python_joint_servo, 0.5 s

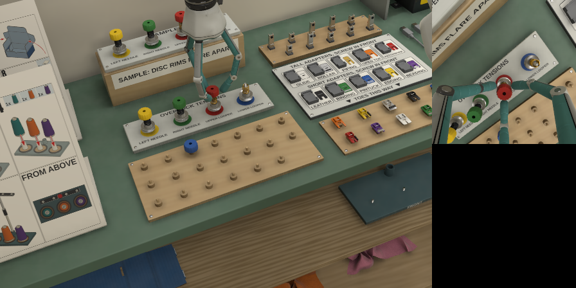R joints 27 117 -68 82 -55 57 23, 246 -732 57, 0 0 -100, -47 88 0, 32, tips 0 -22 199, 19 11 199, -19 11 199. Torso joints 350. Base. Camera 368 112 732, -10 -71 -70, -97 22 -9
arm.servo_j([0.474, 2.037, -1.194, 1.432, -0.959, 1.003, 0.396])
arm.gripper.move(0.032)
arm.move_thumb(0.000, -0.022, 0.199)
arm.move_index(0.019, 0.011, 0.199)
arm.move_middle(-0.019, 0.011, 0.199)
torso.move(0.350)
base.move(0.000, 0.000, 0.000)

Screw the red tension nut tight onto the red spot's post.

arm.servo_j([0.647, 2.002, -1.244, 1.421, -1.085, 1.085, -0.795])
arm.move_middle(-0.018, 0.011, 0.199)
